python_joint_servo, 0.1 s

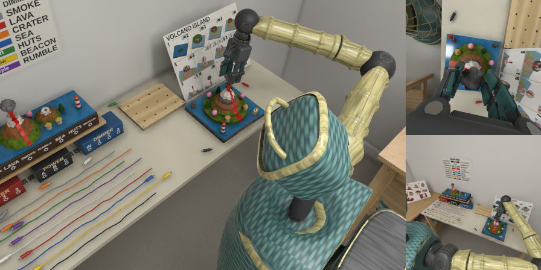R joints 140 83 52 114 106 92 -43, 587 -494 212, 5 15 -99, 96 -29 0, 47. Torso joints 580. Base. Camera -32 503 1204, 38 -53 -76, -76 -64 6
arm.servo_j([2.439, 1.446, 0.912, 1.993, 1.845, 1.602, -0.743])
arm.gripper.move(0.047)
torso.move(0.580)
base.move(0.000, 0.000, 0.000)

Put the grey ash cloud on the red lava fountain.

arm.servo_j([2.435, 1.448, 0.909, 1.995, 1.842, 1.592, -0.745])
arm.gripper.move(0.041)
